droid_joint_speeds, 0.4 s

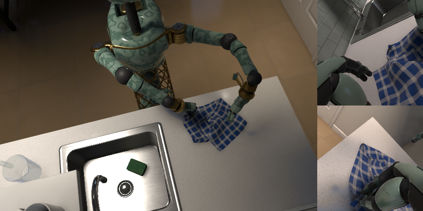R joints 114 -21 39 68 1 -23 -53, 379 157 963, -1 -1 -100, 14 99 -2, 0, tips 12 32 105, 18 42 105, 2 39 105. L joints 100 63 83 61 -59 -71 -53, 465 337 1040, -1 1 -100, -68 73 2, 70, tips 12 2 104, 18 -80 105, 3 -81 105. Torso joints 749. Camera 874 36 2182, -42 -1 -91, 21 97 -11

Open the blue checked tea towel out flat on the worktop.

[-0.01, 0.01, 0.00, -0.01, 0.00, -0.01, -0.01, 1.00, 0.000, 0.000, 0.000, 0.000, 0.000, 0.000, 0.000, 0.000, 0.000, 0.00, 0.00, 0.00, 0.00, 0.00, 0.00, 0.00, 0.13, 0.000, 0.000, 0.000, 0.000, 0.000, 0.000, 0.000, 0.000, 0.000, 0.000]
